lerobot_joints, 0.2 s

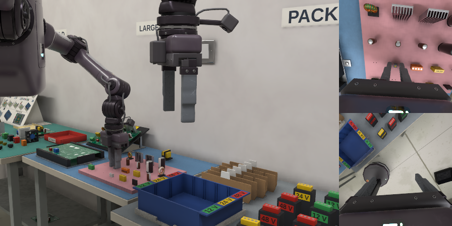R joints -4 126 0 114 -70 31 120, 389 -424 322, 0 0 -100, 0 -100 0, 110. L joints 70 65 -107 113 -59 -21 -13, 345 273 18, 0 0 -100, 55 -84 0, 23. Torso joints 807. Base. Camera 230 -999 409, 24 96 -16, 97 -24 0
{"right_j1.pos": -3.5, "right_j2.pos": 126.2, "right_j3.pos": -0.5, "right_j4.pos": 113.7, "right_j5.pos": -69.5, "right_j6.pos": 30.8, "right_j7.pos": 120.4, "right_grip.pos": 100, "left_j1.pos": 69.8, "left_j2.pos": 64.6, "left_j3.pos": -107.3, "left_j4.pos": 112.8, "left_j5.pos": -59.1, "left_j6.pos": -21.2, "left_j7.pos": -13.2, "left_grip.pos": 20, "t1.pos": 807.4, "forward.pos": 0.0, "left.pos": 0.0, "turn_left.pos": 0.0}

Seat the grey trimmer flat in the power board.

{"right_j1.pos": -3.5, "right_j2.pos": 126.2, "right_j3.pos": -0.5, "right_j4.pos": 113.7, "right_j5.pos": -69.5, "right_j6.pos": 30.8, "right_j7.pos": 120.4, "right_grip.pos": 100, "left_j1.pos": 69.5, "left_j2.pos": 64.4, "left_j3.pos": -107.4, "left_j4.pos": 112.4, "left_j5.pos": -58.6, "left_j6.pos": -21.3, "left_j7.pos": -13.5, "left_grip.pos": 20, "t1.pos": 807.4, "forward.pos": 0.0, "left.pos": 0.0, "turn_left.pos": 0.0}
